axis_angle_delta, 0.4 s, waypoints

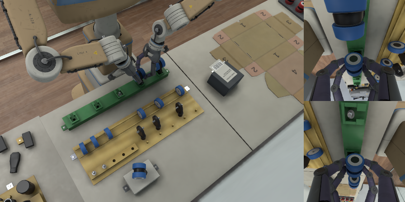R 277 -20 77, 4 38 -92, -100 0 -5, 40, tips 0 -27 145, 0 29 146. L 278 18 78, 4 -38 -93, 100 -1 4, 40, tips 0 27 145, 0 -30 146. Base. Camera 745 -360 942, -33 34 -88, 58 81 9

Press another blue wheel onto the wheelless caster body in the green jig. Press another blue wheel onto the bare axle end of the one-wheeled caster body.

right position: 0.0 0.0 0.0; rotation: -0.69 0.67 -0.29 0.1; gripper: 3.3; thumb: 0.0 -0.1 0.0; index: 0.0 0.1 0.0
left position: 0.0 0.0 0.0; rotation: 0.79 0.57 -0.24 0.1; gripper: 3.4; thumb: 0.0 0.1 0.0; index: 0.0 -0.1 0.0
base: 0.0 0.0 0.0
